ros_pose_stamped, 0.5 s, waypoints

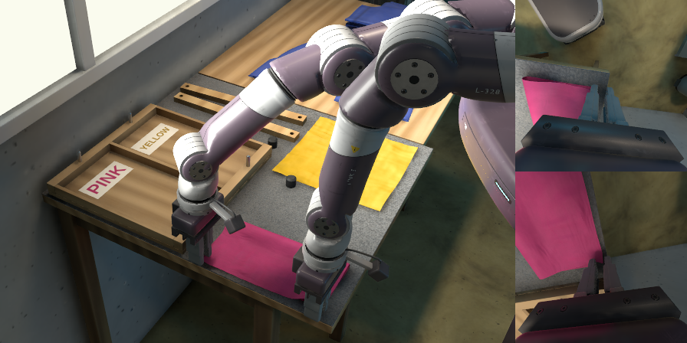R 602 -70 18, 1 0 -100, 58 82 0, 15. L 406 66 16, 1 0 -100, 58 82 0, 15. Base. Camera 578 713 849, -8 -77 -63, -100 8 2
right_pose: {position: {x: 0.6016, y: -0.0695, z: 0.0181}, orientation: {x: 0.303, y: 0.953, z: -0.001, w: 0.003}}
right_gripper: {position: 0.0148}
left_pose: {position: {x: 0.4064, y: 0.0661, z: 0.0159}, orientation: {x: 0.303, y: 0.953, z: 0.000, w: 0.005}}
left_gripper: {position: 0.0147}
base: {forward: 0.0000, left: 0.0000, turn_left: 0.000}

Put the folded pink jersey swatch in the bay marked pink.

right_pose: {position: {x: 0.5853, y: -0.0891, z: 0.0549}, orientation: {x: 0.303, y: 0.953, z: 0.006, w: 0.007}}
right_gripper: {position: 0.0269}
left_pose: {position: {x: 0.3933, y: 0.0436, z: 0.0542}, orientation: {x: 0.303, y: 0.953, z: 0.004, w: 0.008}}
left_gripper: {position: 0.0277}
base: {forward: 0.0000, left: 0.0001, turn_left: 0.000}
